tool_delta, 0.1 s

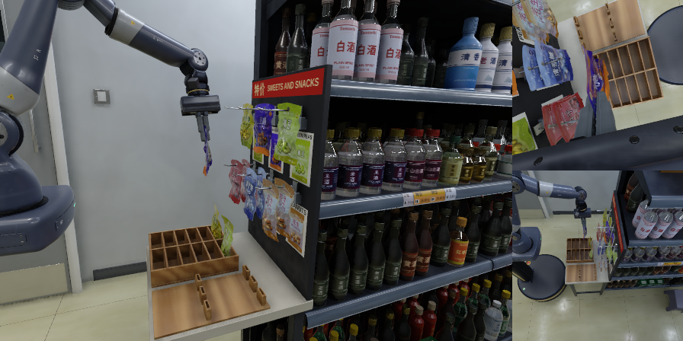R -150 89 823, 19 96 -22, -92 9 -38, 2. Camera 1203, 1 22 98, 100 -3 0

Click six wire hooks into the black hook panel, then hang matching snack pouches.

R540496477500500500498
